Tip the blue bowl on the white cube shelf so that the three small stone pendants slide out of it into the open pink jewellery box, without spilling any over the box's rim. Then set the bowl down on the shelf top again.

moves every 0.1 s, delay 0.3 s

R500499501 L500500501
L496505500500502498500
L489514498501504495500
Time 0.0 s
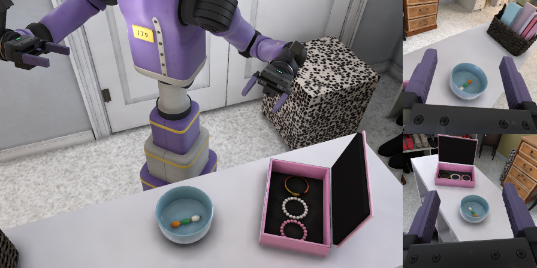C547 R423617417596507474477472407068e387643476 L531641407446507416417482553068e536660494

R501500502 L481524495502506492500
L475531493503507490500
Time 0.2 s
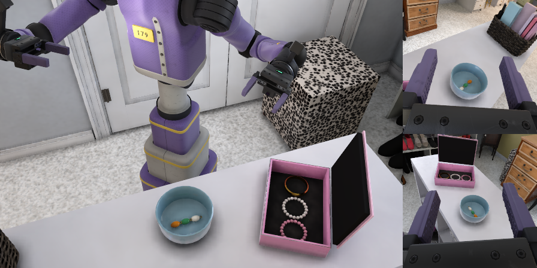C547 R423617417596507474477472407068e387643476 L531641407445507417417482553068e536660494

L471535494503508489500
L467537495503508489500
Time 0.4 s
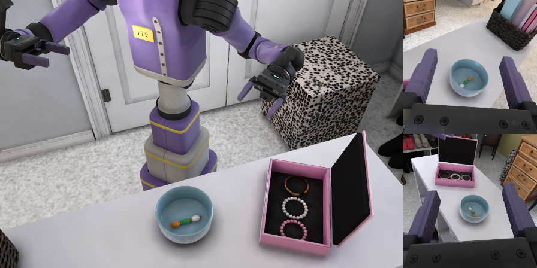C547 R423617417596507474477472407068e387643476 L528645406443511419418485556068e535660493

L465537496504509489500
L465537498504509489500
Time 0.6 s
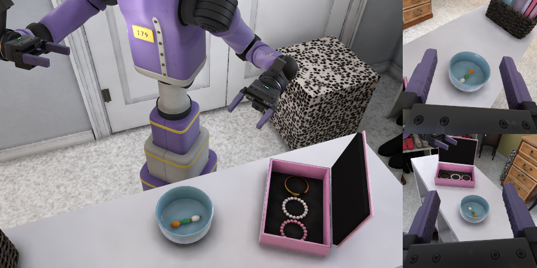C547 R423617417596507474477473407068e387643476 L521653404439517423421490560068e534661492

L465537498504509488500
L465537498504509488500
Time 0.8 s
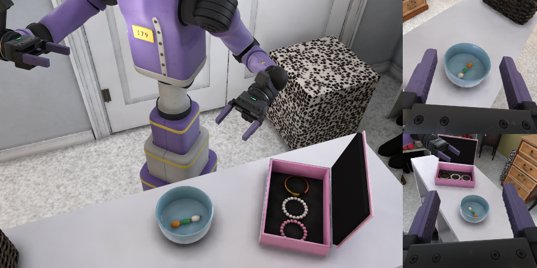C547 R423617417596507474477473407068e387643476 L514661402436524427424495565068e533663491

L467538498504509488500
L470539497504510487500
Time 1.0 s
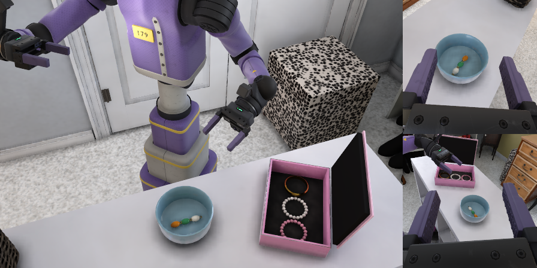C547 R423617417596507474477473407068e387643476 L506670402434531432428500570068e531664489

L475537496504510487500
L480533496503509488500
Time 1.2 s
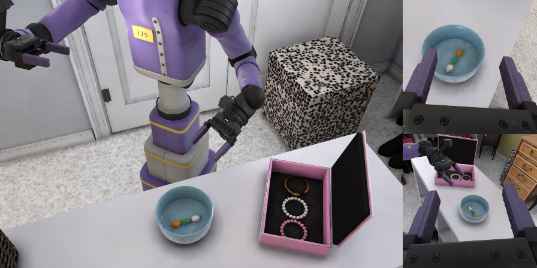C547 R423617417596507474477473407068e387643476 L498678401432539438434504575068e530666487

L486526498503507490500
L492518499502506492500
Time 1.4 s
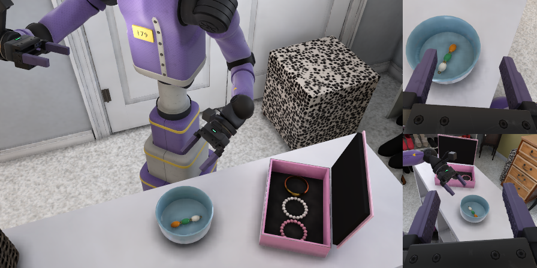C547 R423617417596507474477473407068e387643476 L491687400432547444440508580068e529668483

L497510500501504495500
L500504500501501498500
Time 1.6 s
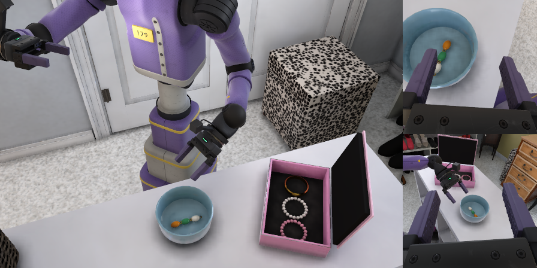C547 R423617417596507474477473407068e387643477 L487694399433554449446511584068e528670479

hold
hold
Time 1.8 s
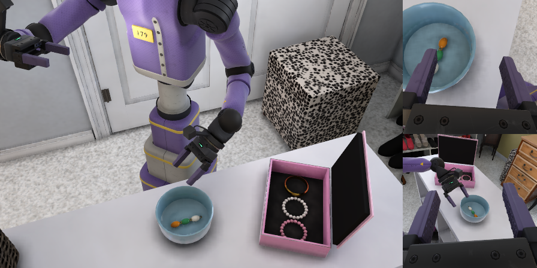C547 R423617417596507474477473407068e387643477 L485697398434558453450513586068e528671476

hold
hold
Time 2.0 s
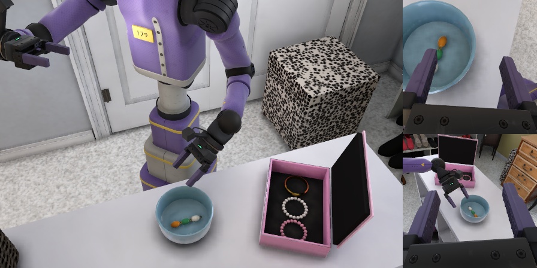C547 R423617417596507474477473407068e387643477 L485698398434559453451513586068e528671475

hold
L501499502
Le496501500
L500499501
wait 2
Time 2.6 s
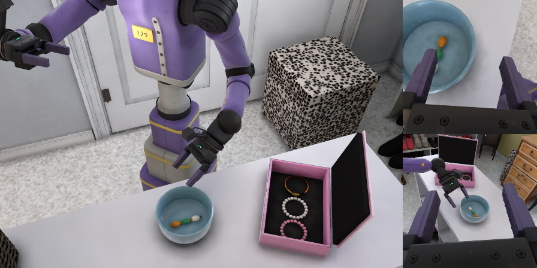C547 R423617417596507474477473407068e387643477 L486698398434559453451513586068e528671475

L499506499502500497483
L497513498505500494461
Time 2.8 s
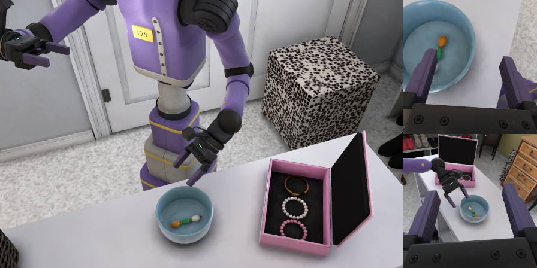C547 R423617417596507474477472407068e387643477 L486698398434559453450513586068e527671476

L495517497507500491500
L494520496507500489500
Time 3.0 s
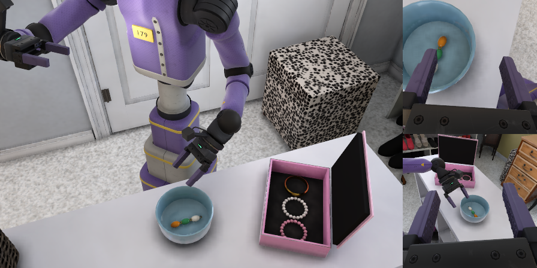C547 R423617417596507474477473407068e387643477 L485698398434559453451513586068e527671476

L493523495506500492500
L491524495503500496500
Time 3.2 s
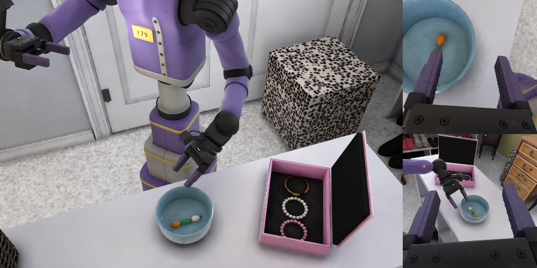C547 R423617417596507474477473407068e387643477 L485701398437564456451512586049e526672474

L492522495501500498500
L493518496
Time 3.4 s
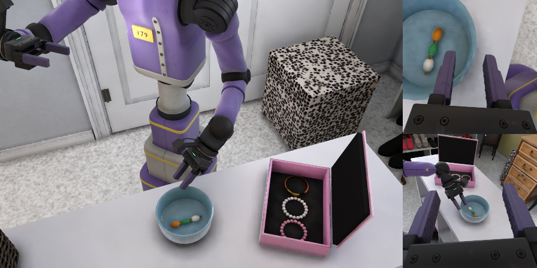C547 R423617417596507474477473407068e387643477 L483705396442571459452511587029e524673470

L495513498
L497508498
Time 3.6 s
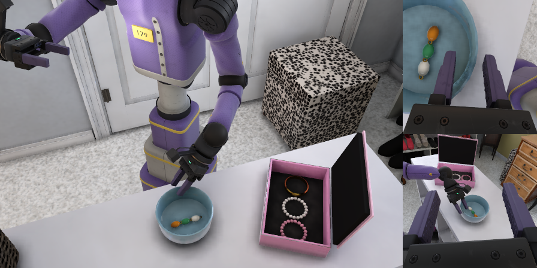C547 R423617417596507474477473407068e387643477 L481711395445574462452510587029e522674467

hold
L500500501
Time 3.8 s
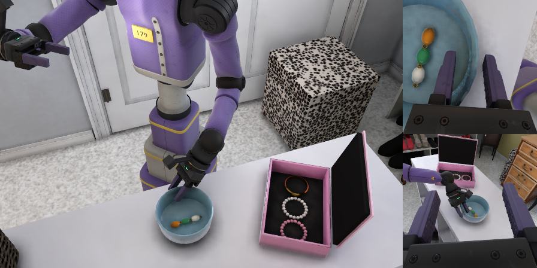C547 R423617417596507474477473407068e387643477 L479716394445575462453510588029e520674466

hold
hold
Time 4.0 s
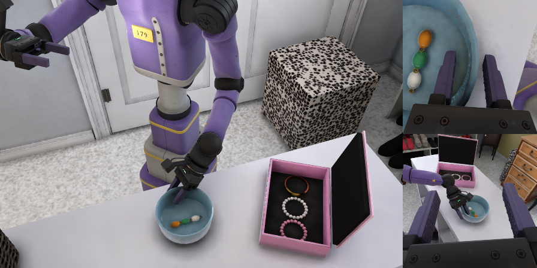C547 R423617417596507474477473407068e387643477 L478718393445575462453510588029e519674465

L501499501500500500471
hold
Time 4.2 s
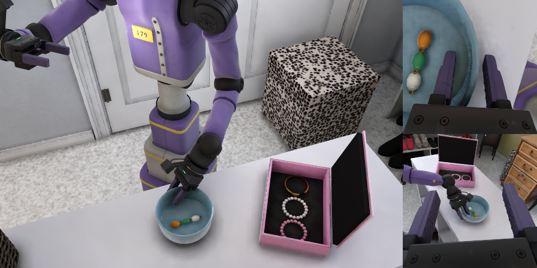C547 R423617417596507474477473407068e387643477 L478718393445575462453510587029e519674465

hold
hold
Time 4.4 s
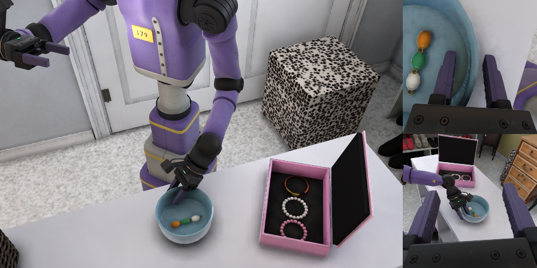C547 R423617417596507474477473407068e387643477 L478718393445575462453510587029e519674465

hold
L501498500
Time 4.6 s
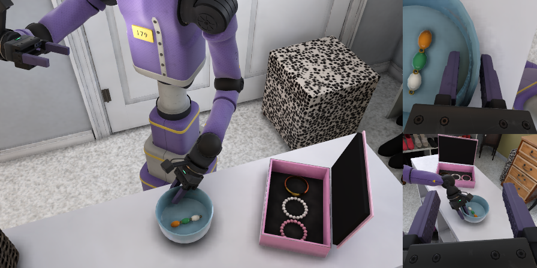C547 R423617417596507474477473407068e387643477 L478718393446575462453510587016e519674465

L501494500
L501486501
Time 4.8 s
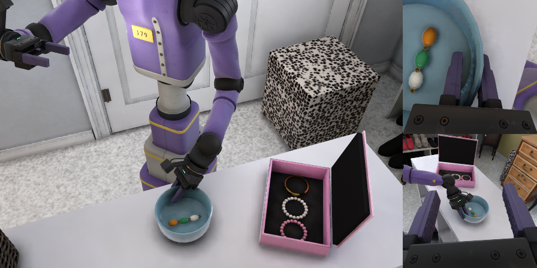C547 R423617417596507474477473407068e387643477 L478718393446575462453510588015e519674465

L501479501e498501501
L501476501
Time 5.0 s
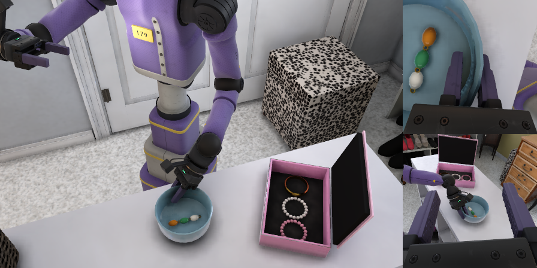C547 R423617417596507474477473407068e387643477 L478718393446575462453510588015e519674465

L500474501
L500477501
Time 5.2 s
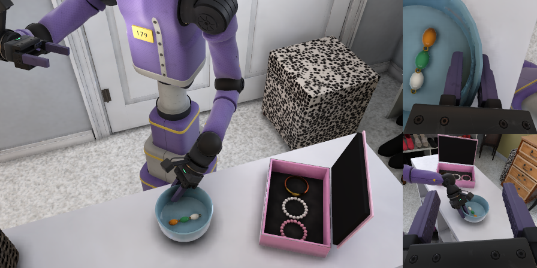C547 R423617417596507474477473407068e387643477 L478715393445575462452509587015e520674465

L501483500
L501491500
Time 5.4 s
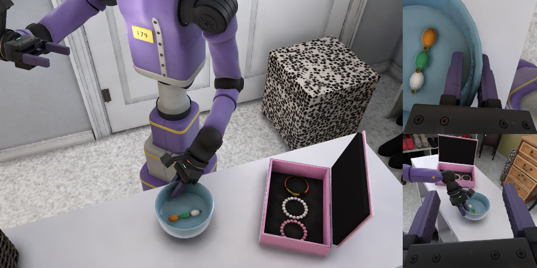C547 R423617417596507474477473407068e387643477 L479710393446575462452509587014e520674465

hold
hold
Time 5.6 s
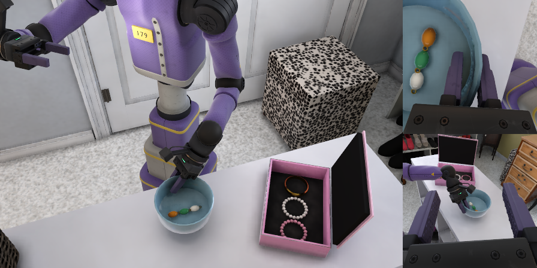C547 R423617417596507474477473407068e387643477 L478705393446575462452509587014e520674465

L510492502499497500500
L522486504500495501500
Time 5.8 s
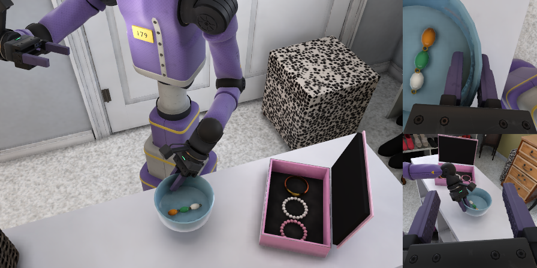C547 R423617417596507474477473407068e387643477 L479703393445575463453509588014e521674465

L530481505501492503500
L535478505502489505500
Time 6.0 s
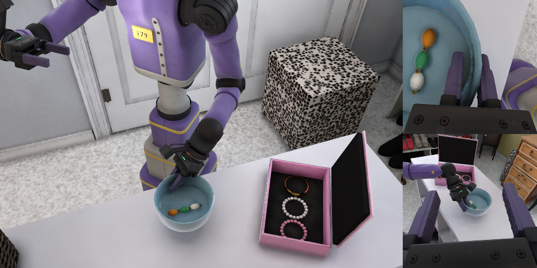C547 R423617417596507474477473407068e387643477 L479703393445575463453509588014e521674465

L533479504503487507500
L529481502504487510500e503498505
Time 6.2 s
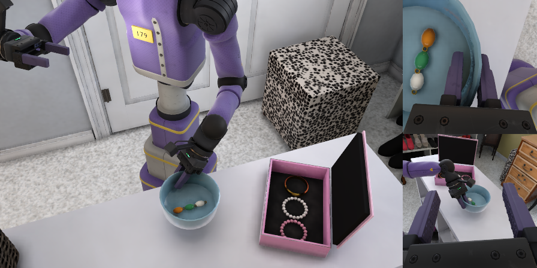C547 R423617417596507474477473407068e387643477 L483701394446575461449508586014e523674466

L524484500505487511500
L520486498505487512500
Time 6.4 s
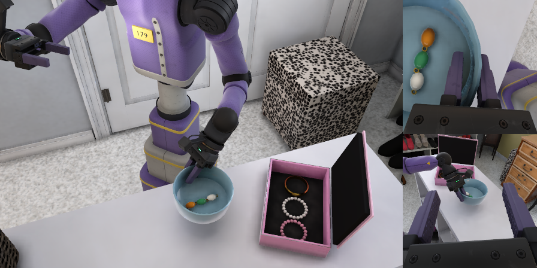C547 R423617417596507474477473407068e387643477 L491696395447573458441504581014e526673469

L518486497504488513500
L517485496504488513500
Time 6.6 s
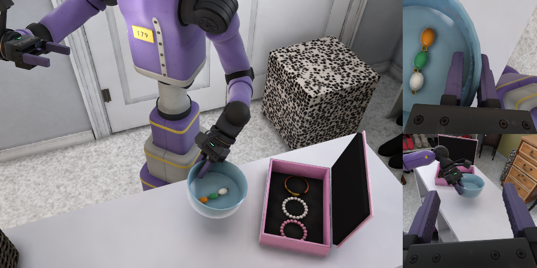C547 R423617417596507474477472407068e387643477 L497692395446571455433497575014e527672471

L516486495504489513500
L516487495504489513500
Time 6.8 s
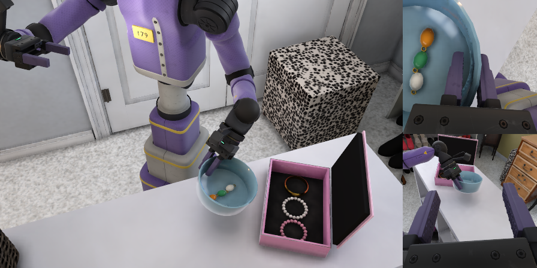C547 R423617417596507474477473407068e387643477 L502689395444568453427487567013e527672471

L516487494503489514500
L516487494503489514500
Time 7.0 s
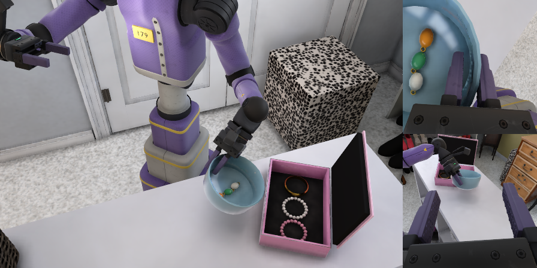C547 R423617417596507474477473407068e387643477 L505686394442564450423476559013e528672471

L517488493503489514500
L518489493502489514500
